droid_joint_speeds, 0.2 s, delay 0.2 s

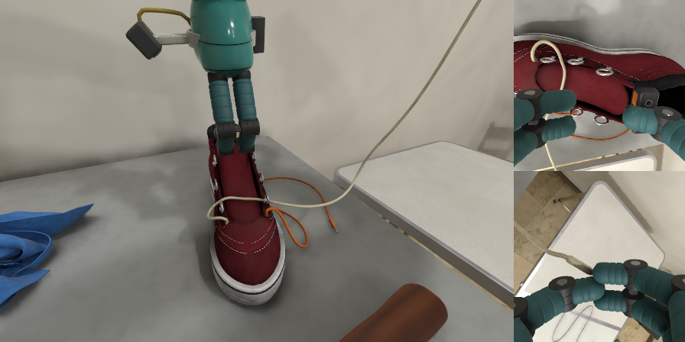R joints 85 90 -51 120 81 -96 83, 456 -362 1137, 44 -24 -86, 71 -49 50, 0, tips 0 -5 129, 12 3 130, -12 3 130. L joints 110 28 -95 87 96 -69 -96, 474 -41 949, 16 -2 -99, 98 7 16, 34, tips 0 26 130, 12 -25 131, -12 -25 131. Torso joints 482. Base. Head -12 30. Camera 196 -19 1062, 85 -18 -50, -21 -98 0

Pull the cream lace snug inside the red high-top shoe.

[0.00, 0.00, 0.00, 0.00, 0.00, 0.00, 0.00, 1.00, 0.000, 0.000, 0.000, 0.000, 0.000, 0.000, 0.000, 0.000, 0.000, -0.04, 0.00, -0.05, 0.23, -0.14, 0.07, 0.25, 0.73, 0.000, 0.000, 0.000, 0.000, 0.000, 0.000, 0.000, 0.000, 0.000, 0.000, 0.000, 0.000, 0.00, 0.00, 0.00]
